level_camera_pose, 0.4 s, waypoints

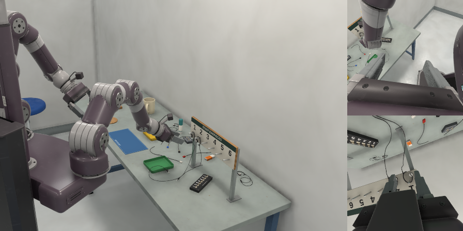R 54 824 1560, 74 53 41, -40 -13 91, 45. L -308 608 1367, 73 65 -20, -46 25 -85, 94. Base. Camera 1024, 1 41 91, 100 -3 0
R513706640574553541460487591045 L423652592573565480454525415094 B500500500

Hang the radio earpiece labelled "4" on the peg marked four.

R514704636576554536471479593048
